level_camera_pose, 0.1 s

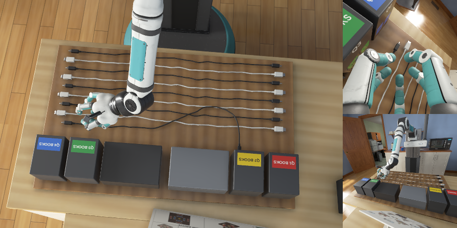R -273 1299 429, -72 69 5, 28 22 94, 38, tips 0 -27 147, 26 -9 147, 15 22 147, -16 22 146, -25 -8 146. Base. Camera 1412, 0 95 31, 100 0 0
R432825357428569505528522594038t500500500i500500500m500500500r500500500l500500500 B500500500

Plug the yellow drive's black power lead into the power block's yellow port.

R427830356428569506528522593038l500499500
